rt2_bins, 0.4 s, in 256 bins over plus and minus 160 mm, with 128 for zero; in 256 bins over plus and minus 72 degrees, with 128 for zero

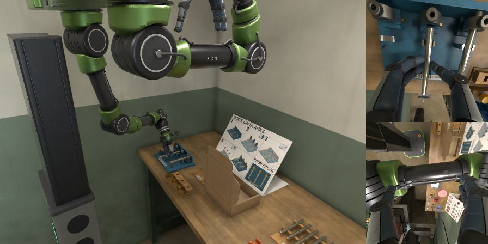R 261 -219 1630, 0 0 -100, 100 0 0, 126, tips 0 -75 146, 12 74 147, -12 74 147. L 498 309 904, 15 -2 -99, -14 -99 0, 6, tips 0 12 145, 12 -12 147, -12 -11 147. Base. Camera -189 -737 1642, 55 74 -39, 80 -60 0

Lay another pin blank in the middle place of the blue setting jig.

0 128 128 128 128 128 128 0 128 128 128 128 128 128 128 128 128 128 127 126 128 128 128 255 128 137 132 128 120 131 128 120 132 128 128 128
